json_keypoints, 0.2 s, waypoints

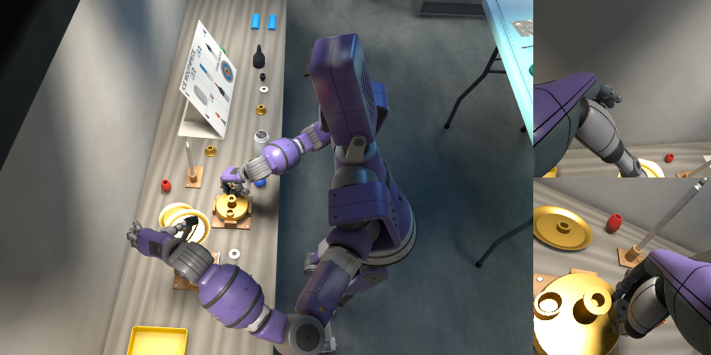R 392 -159 72, -1 0 -100, 89 -46 -1, 23, tips 12 24 124, 24 61 125, 7 63 126, -10 41 56. L 517 231 475, 7 -76 -64, -100 -9 0, 96, tips 15 12 123, 21 -106 124, 4 -106 125, -13 -107 122. Base. Camera 234 832 1522, 2 -59 -81, -100 -6 2
{"right": {"points": [393.4, -159.1, 192.2, 373.3, -149.4, 72.3, 411.5, -169.1, 72.1], "thumb": [11.7, 23.8, 124.4], "index": [24.5, 60.5, 125.4], "middle": [7.0, 63.1, 125.9], "ring": [-9.7, 41.2, 56.1]}, "left": {"points": [509.5, 322.3, 552.1, 459.7, 225.7, 475.0, 575.3, 235.9, 474.8], "thumb": [15.1, 12.0, 123.1], "index": [21.1, -105.7, 124.2], "middle": [4.0, -106.2, 125.3], "ring": [-12.5, -106.9, 121.5]}, "base": [0.0, 0.0, 0.000]}

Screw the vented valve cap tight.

{"right": {"points": [393.2, -159.8, 192.3, 368.9, -157.0, 72.4, 416.6, -162.1, 72.3], "thumb": [12.2, 20.3, 124.4], "index": [24.5, 66.5, 125.4], "middle": [7.0, 67.5, 125.9], "ring": [-9.7, 40.6, 58.0]}, "left": {"points": [509.4, 322.0, 552.2, 459.7, 225.4, 475.0, 575.2, 235.7, 474.8]}}
